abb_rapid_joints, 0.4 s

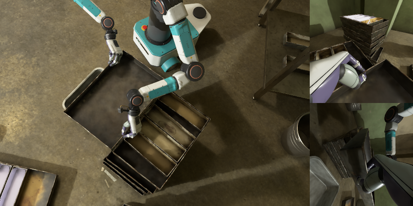R joints 95 21 -125 118 -24 -37 42, 432 131 391, 59 33 -74, -33 93 16, 0, tips 15 41 120, 21 53 120, 4 55 123, -12 57 119, -28 52 107. L joints 21 53 -3 100 12 -70 129, 594 530 406, 60 -7 -80, 10 -98 16, 0, tips 15 -42 120, 22 -55 121, 3 -54 122, -12 -52 118, -28 -55 107. Torso joints 21. Camera 766 830 1773, -27 -25 -93, -83 55 10
T_ROB_R: MoveAbsJ [94.9,21.3,-125.1,118.4,-23.8,-37.3,42.0], vmax, fine, tool0;
T_ROB_R: g_MoveTo 0.0;
T_ROB_R: Set_thumb [15.4,41.5,119.6];
T_ROB_R: Set_index [20.8,52.6,120.4];
T_ROB_R: Set_middle [4.2,54.8,122.6];
T_ROB_R: Set_ring [-12.2,57.2,119.3];
T_ROB_R: Set_little [-28.0,51.9,106.6];
T_ROB_L: MoveAbsJ [20.8,53.0,-3.4,100.2,11.9,-69.8,129.2], vmax, fine, tool0;
T_ROB_L: g_MoveTo 0.0;
T_ROB_L: Set_thumb [15.3,-41.9,120.2];
T_ROB_L: Set_index [21.8,-55.3,121.2];
T_ROB_L: Set_middle [3.0,-53.7,122.5];
T_ROB_L: Set_ring [-12.5,-52.0,117.9];
T_ROB_L: Set_little [-28.0,-55.4,107.3];
Set_torso [21.3];

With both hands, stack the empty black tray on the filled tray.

T_ROB_R: MoveAbsJ [87.3,7.5,-118.6,111.9,-14.3,-44.8,32.8], vmax, fine, tool0;
T_ROB_R: Set_thumb [20.9,72.9,99.3];
T_ROB_R: Set_index [19.6,32.9,111.1];
T_ROB_R: Set_middle [4.9,42.1,115.7];
T_ROB_R: Set_ring [-11.8,50.9,117.2];
T_ROB_R: Set_little [-27.9,51.9,106.6];
T_ROB_L: MoveAbsJ [9.7,60.1,6.7,92.3,21.2,-56.6,125.0], vmax, fine, tool0;
T_ROB_L: Set_thumb [22.1,-74.9,98.2];
T_ROB_L: Set_index [20.1,-40.8,115.4];
T_ROB_L: Set_middle [5.1,-39.9,115.4];
T_ROB_L: Set_ring [-12.3,-50.3,117.4];
T_ROB_L: Set_little [-27.9,-55.3,107.4];
